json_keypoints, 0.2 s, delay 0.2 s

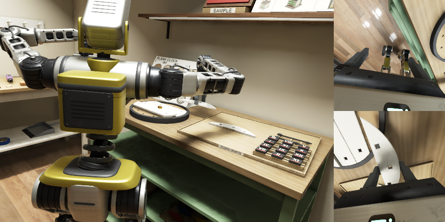R 482 -397 87, 0 0 -100, 76 -66 0, 56. L 360 162 171, 0 0 -100, 0 -100 0, 110. Base. Camera -744 -204 388, 96 -2 -29, 1 -100 8
{"right": {"points": [482.9, -396.1, 206.6, 453.6, -371.6, 86.7, 511.1, -421.4, 86.6]}, "left": {"points": [359.9, 162.4, 290.9, 360.0, 97.4, 170.9, 359.8, 227.4, 170.9]}, "base": [0.0, 0.0, 0.000]}

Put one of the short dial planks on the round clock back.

{"right": {"points": [534.5, -315.4, 206.1, 510.6, -292.7, 86.1, 559.4, -337.1, 86.2]}, "left": {"points": [359.9, 162.5, 291.1, 360.1, 97.4, 171.2, 359.8, 227.4, 171.1]}, "base": [0.0, 0.1, 0.000]}
